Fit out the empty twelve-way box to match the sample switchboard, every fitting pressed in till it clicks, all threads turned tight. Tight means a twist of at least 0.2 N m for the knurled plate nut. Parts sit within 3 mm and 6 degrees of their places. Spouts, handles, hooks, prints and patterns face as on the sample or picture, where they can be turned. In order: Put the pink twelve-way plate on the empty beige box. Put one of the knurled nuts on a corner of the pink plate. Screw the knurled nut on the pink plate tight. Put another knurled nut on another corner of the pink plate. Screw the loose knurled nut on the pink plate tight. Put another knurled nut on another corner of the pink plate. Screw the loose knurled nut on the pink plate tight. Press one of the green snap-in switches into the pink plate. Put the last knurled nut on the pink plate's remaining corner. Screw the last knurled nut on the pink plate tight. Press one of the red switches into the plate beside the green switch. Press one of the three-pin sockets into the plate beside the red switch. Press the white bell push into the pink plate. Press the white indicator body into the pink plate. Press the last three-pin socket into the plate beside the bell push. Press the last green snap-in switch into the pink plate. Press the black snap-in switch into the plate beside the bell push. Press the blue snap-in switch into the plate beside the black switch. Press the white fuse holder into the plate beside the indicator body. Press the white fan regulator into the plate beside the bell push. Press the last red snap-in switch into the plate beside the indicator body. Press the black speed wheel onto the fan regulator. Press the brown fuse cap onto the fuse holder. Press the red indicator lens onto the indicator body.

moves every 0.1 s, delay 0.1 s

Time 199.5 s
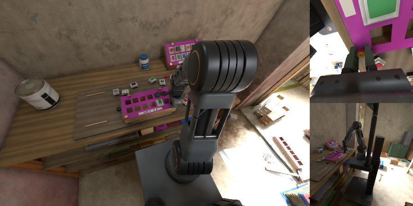C555 R527653349501600500481500598017e527538295

R500500500501504500500
R500500500500523500500
R500500500500543500500
R500500501500552500500
R500500501500554500500
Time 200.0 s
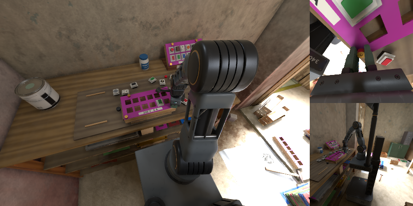C555 R526653349501600500525500597017e526538295

R500500500500554500500
R500500500500554500500
R500500500500554500500
R500500500500554500500
R500500500500554500500
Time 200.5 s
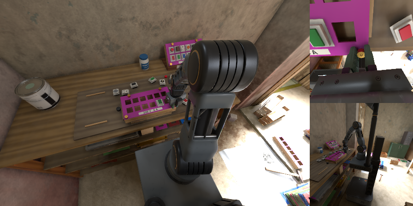C555 R526653349500600500595500530017e527538295

R500500500500555500500
R500500500500554500500
R500500500499554500500
R500500500499554500500
R500500500499554500500
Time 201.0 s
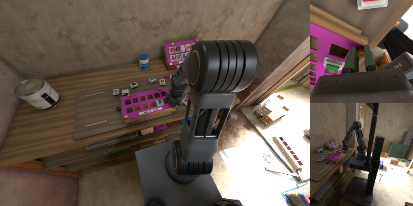C555 R526653349500600500575500434017e527538295

R500500500499554500500
R500500500499554500500
R500500500499554501500
R500500500500554501500
R500500500500554501500
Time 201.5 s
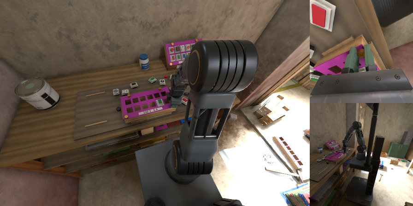C555 R526653349500600500483500402017e527538295

R500500500500555501500
R500500500500555501500
R500500500500552501500
R500500500500533501500
R500500500500514501500
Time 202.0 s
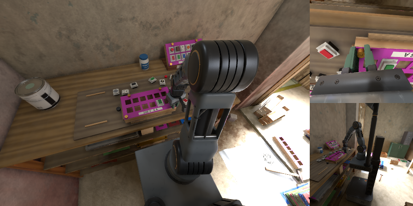C555 R526653349500600500411500455017e527538295

hold
hold
R500500501500503501511
hold
hold
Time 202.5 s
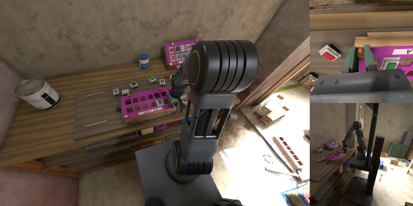C555 R526653349500600501409500459018e527538295

hold
R500499500
R500495500
R500489500
R500484500500499500500
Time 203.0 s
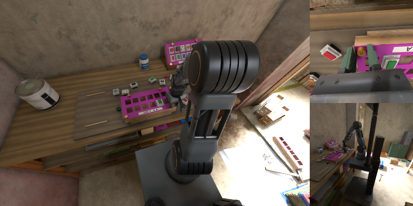C555 R526651349499600500408500461028e527538294

R500481500500496500500
R502485501500486500500
R504491503500474500523
R505496504500462500500
R506498505500452500500
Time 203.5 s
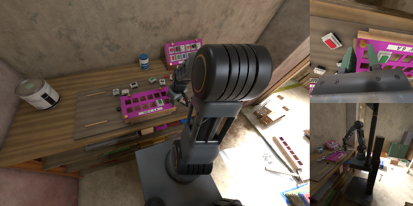C555 R528644350499600500422500437028e527536288

R507500505500447500500
R508500505500446500500
R507500505500446500500
R507500505501446500500
R507500505501446500500
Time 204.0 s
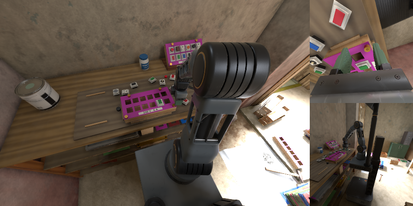C555 R531644353499600499511499401051e528537291

R508500505500446500500
R507500505500446500500
R507501505500446500500
R508500505501446500500
R508500505501445500500
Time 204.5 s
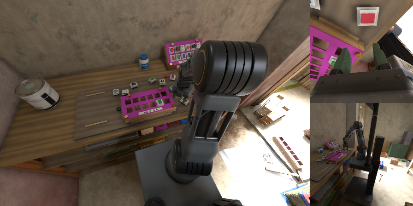C555 R535644355500600499590500457051e529538293

R507500505500446500500
R507500505500446499500
R507500505501446500500
R507500505501446500500
R507500505500446500500
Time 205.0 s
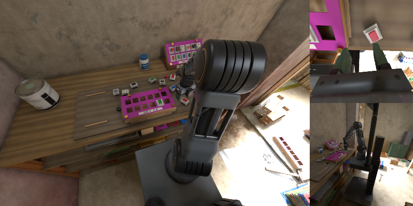C555 R540644358500600500583500555051e530538295

R507500505500446499500
R507503505500446500500
R507506505500446500500
R507511505501446500500
R507514505501446500500
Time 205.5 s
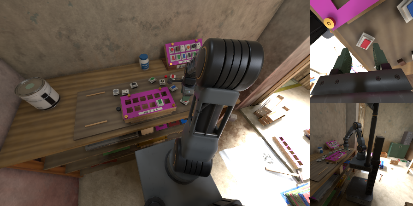C555 R543646361500600500496500600051e532540298

R507516504500450500500
R506515504500457500500
R504512503501469500500
R502509501501482500500
R501506500500492499500
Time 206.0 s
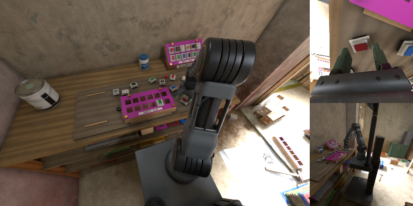C555 R546653363500600501428499569051e534543305

hold
R500500500500500500500
R500500500
hold
hold
R500503500
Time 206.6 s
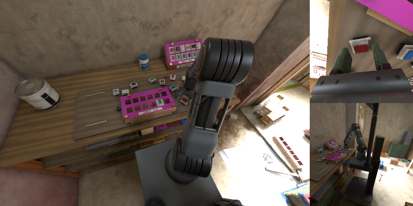C555 R547654363500600500425500566051e534543306

R500507500
R500510500
R500510500
R500508500
R500505500500500500460
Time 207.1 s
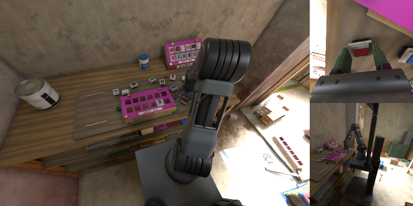C555 R547658363500600500425500566051e535545308

R500502500500500500460
R500500500500500500460
hold
hold
R500500500500500500460
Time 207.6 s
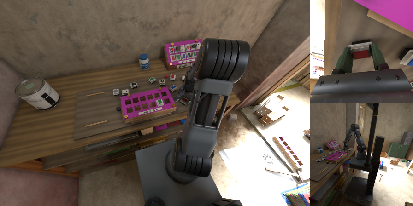C555 R547659363500600500425500566040e535545309

hold
hold
R500499500
R500494500
R500487500
R495478499500503500500
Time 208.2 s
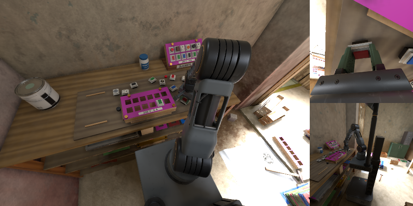C555 R547658363500600500425500566036e535545308

R488471498500507500500
R474466495500515500500
R460464493500522500500
R450467491500527500500
R449473490499529501500
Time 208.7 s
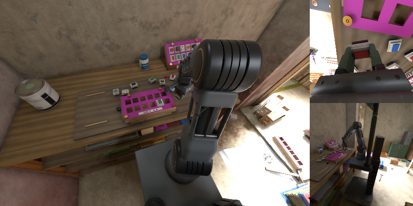C555 R533640361501600501445500583036e529539296

R459483492499524501500
R473494495500516501500
R486509497500508501500
R496521499
R500526501
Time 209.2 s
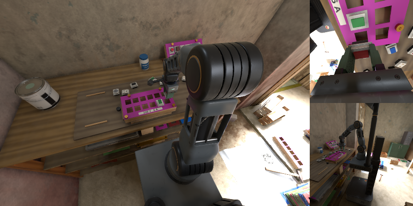C555 R517637358500600501474499596036e525537290

R500523500500500500500
R500516500
R500508500
hold
hold
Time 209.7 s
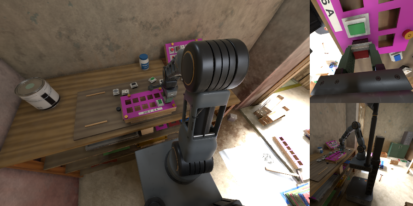C555 R517646358500600501474500596036e524539296

R500500500
hold
R500501500
R500503500
R500505501
R501508501
R501509500
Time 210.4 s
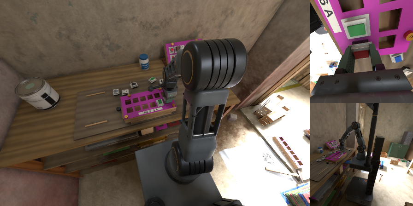C555 R517648358500600501474500596036e524539297

R500507499
hold
R500500500
hold
R500500500
R500505500
R500511500
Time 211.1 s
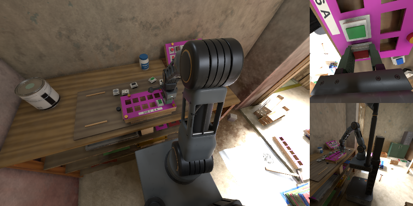C555 R517650358500600501474499596036e523540299

R500514500
R500518500
R500519500
R500517500
R500511500
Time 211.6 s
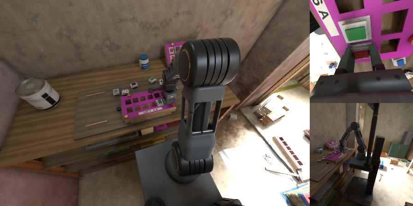C555 R517652359500600501474499596036e523541302

R500505500
R500502500
R500499500
hold
hold
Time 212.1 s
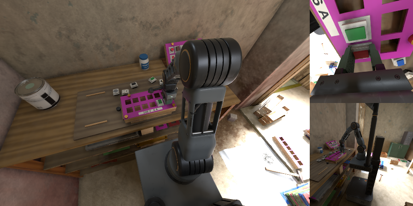C555 R517651358500600500474500596036e523540300

R500499500500500500510
R500499500500500500506
hold
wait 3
R500499500
R500495500
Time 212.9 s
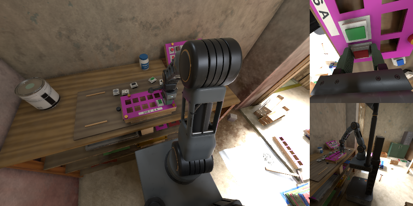C555 R517651358500600501474500596042e523540300

R500490500
R501486500
R505485501500499500500
R517489504500496500500
R530495508500493500504
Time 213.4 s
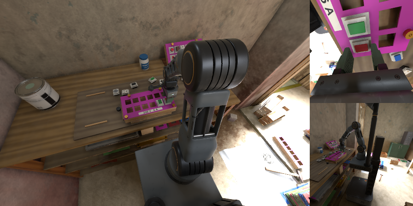C555 R518646358500600501473499596042e524539296

R546499512500489500500
R558500515500486500500
R565502516500484500500
R567504516500483499500
R567509516500484499500
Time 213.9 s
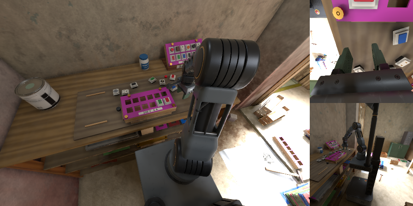C555 R544645364499600500453499588046e532541300

R566514516500484499500
R562516515501485499500
R553516513501487499500
R538513509500490499500
R522510506500494499500
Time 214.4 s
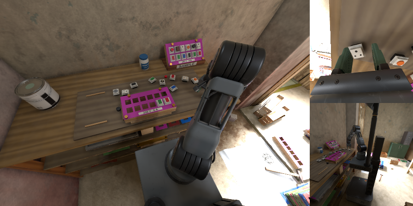C555 R578651371500600501430499571046e548550312

R509506503
R503503501
hold
hold
hold
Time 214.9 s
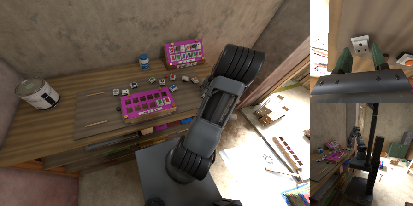C555 R584654373500600500426500568046e551553314

R500503500
R500507500
R500510500
R500510500
R500508500
R500505501500500500460
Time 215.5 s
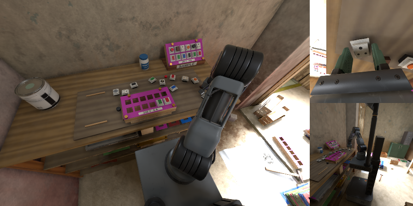C555 R584658373500600500426500568046e552554316

R500502501500500500460
R500500500500500500460
hold
hold
R500500500500500500463
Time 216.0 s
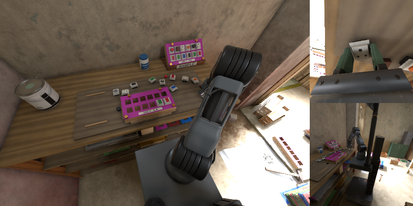C555 R584659373500600500426500568037e552555316

hold
hold
R500499500
R499494500
R497488500500503500500
R487479500500512500500
